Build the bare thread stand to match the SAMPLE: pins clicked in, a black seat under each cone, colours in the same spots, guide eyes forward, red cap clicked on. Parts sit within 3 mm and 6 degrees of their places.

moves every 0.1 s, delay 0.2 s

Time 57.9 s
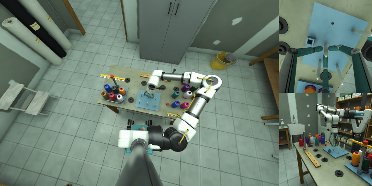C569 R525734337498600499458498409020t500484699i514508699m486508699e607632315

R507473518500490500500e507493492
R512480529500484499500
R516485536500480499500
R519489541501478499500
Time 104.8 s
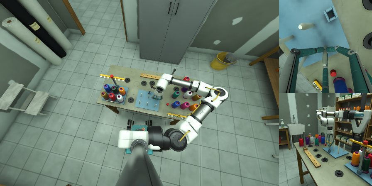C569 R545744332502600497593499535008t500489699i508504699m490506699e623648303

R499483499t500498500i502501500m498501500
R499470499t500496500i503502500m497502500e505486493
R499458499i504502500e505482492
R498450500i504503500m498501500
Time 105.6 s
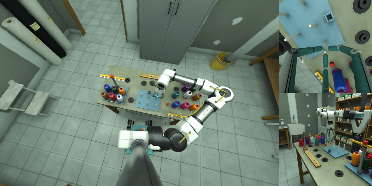C569 R544725333502600497594499535020t500483699i514508699m486508699e623639301

R455502532501500500500t500489500i510506500m490506500
R449511536
R447514538502500501500
R446515538
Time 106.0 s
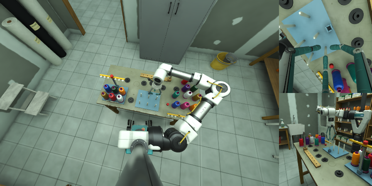C569 R531721343502600497594499535042t500473699i524514699m476514699e610636313

R447515538e451509532
R447515538502500501500e450510529
R446515538e448509526
R446516538
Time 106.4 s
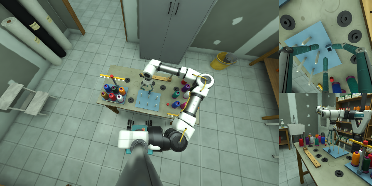C569 R515726355502600498594499535044t500472699i525514699m475515699e593639325

R446515538502500501500
R447515538
R447515538
R447515538
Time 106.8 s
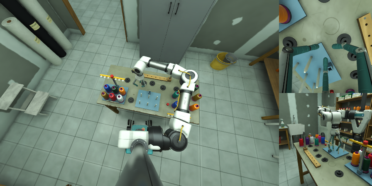C569 R498732368501600498594500535044t500472699i525514699m475515699e574644333

R447515538
R450515536
R454514533
R462514527
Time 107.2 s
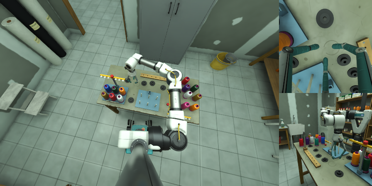C569 R480738382501600499594500535044t500472699i525514699m475515699e551651337

R470513521
R480512513
R489510507
R495506503
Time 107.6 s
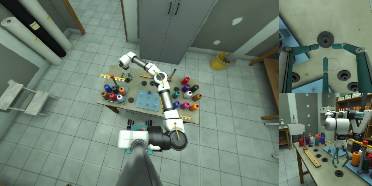C569 R468743391501600499594500535044t500472699i525514699m475515699e535657335

hold
hold
hold
R500504499
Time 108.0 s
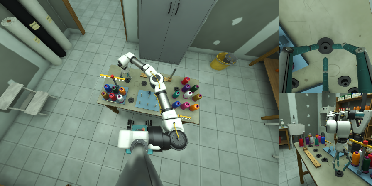C569 R466745393500600500594500535044t500472699i525514699m475515699e533658335

R500510499
R500516498
R499519498
R500516498
R500512499t500502500i498499500m502499500
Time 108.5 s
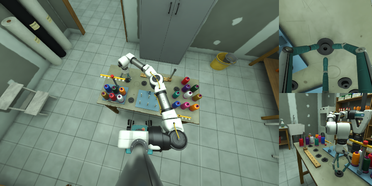C569 R467749393500600500594500535044t500472699i525514699m475515699e532661335

R500507499t500504500i496498500m504497500
hold
Rt500504500i496498500m504498500
Rt500504500i497498500m504498500
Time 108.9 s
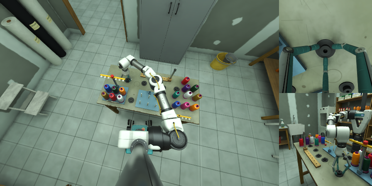C569 R467754393500600500594500535037t500475699i521513699m479512699e532663334

Rt500504500i497498500m504498500
Rt500504500i497498500m504498500
Rt500499500i501500500m499500500
Rt500505498i492495497m508495497
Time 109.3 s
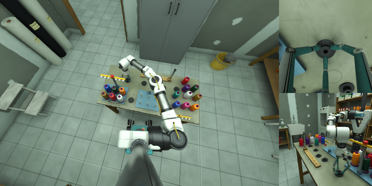C569 R467754393500600500594500535031t500479699i519511700m482511700e532663334

R499496499t500512496i484490494m517490494
R499489499t500519494i477486491m524486491
R502477496m522488491
R508466492501499500500i477487491
R519461485500498500500
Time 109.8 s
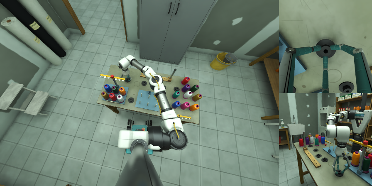C569 R467751393500600500594500535027t500481698i518510699m484509699e533661334

R531463476500496500500t500512496i482490494m516491494
R540467467500495500500t500513496i481489493m517490494
R545471461499495500500t500515495i478488492m520489492
R545472456499495500500t500518494i475486490m522487491e564475495
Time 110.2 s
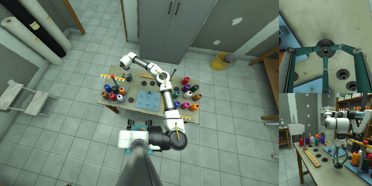C569 R477737385500600501592499540027t500481698i518510699m484509699e549651336

R543472453499495500500i474485490m524487490
R540472450499494500500
R537473448499494499500
R534473446498494499500
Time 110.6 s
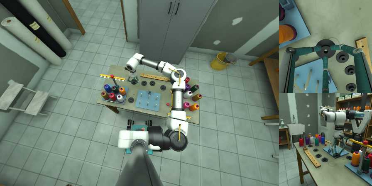C569 R490729371499600502590500544026t500481698i518511699m484509699e571642334

R530473445498495499500
R526475446498495499500
R521479450499495500500
R516488458499496500500
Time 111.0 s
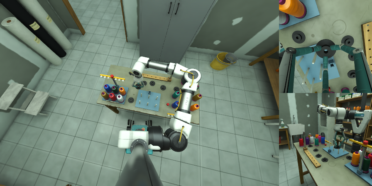C569 R501720353500600501586500550026t500481698i518511699m484509699e586636328

R511501468e517498492
R506510478499498499500t500511497i482489494m516492494
R502513488
R500511494
